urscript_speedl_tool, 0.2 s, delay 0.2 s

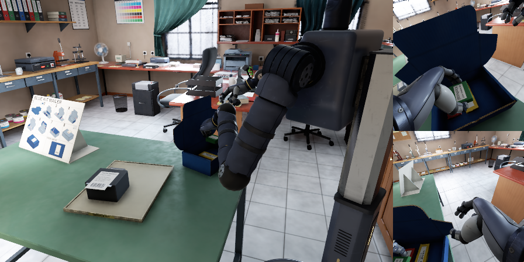R 146 365 1315, -57 74 -35, -53 0 85, 36, tips 15 22 124, 23 72 125, 6 72 125, -9 40 66, -21 39 60. L 73 472 1106, 16 93 34, 77 10 -63, 51, tips 14 -12 124, 24 -77 125, 6 -77 125, -10 -43 56, -22 -42 51. Base. Camera 1425, -1 37 93, 100 1 0

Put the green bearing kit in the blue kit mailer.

speedl(in_tool([0.000, 0.000, 0.000, 0.00, 0.00, 0.00]), a=5) # right
rq_move(160) # right
set_thumb([0.000, 0.000, 0.000]) # right
set_index([0.000, 0.000, 0.000]) # right
set_middle([0.000, 0.000, 0.000]) # right
set_ring([0.000, 0.000, 0.000]) # right
set_little([0.000, 0.000, 0.000]) # right
speedl(in_tool([0.073, -0.018, 0.104, -0.01, -0.01, 0.04]), a=5) # left
rq_move(160) # left
set_thumb([0.000, 0.000, 0.000]) # left
set_index([0.000, 0.000, 0.000]) # left
set_middle([0.000, 0.000, 0.000]) # left
set_ring([0.000, 0.000, 0.000]) # left
set_little([0.000, 0.000, 0.000]) # left
set_base([0.000, 0.000, 0.00])
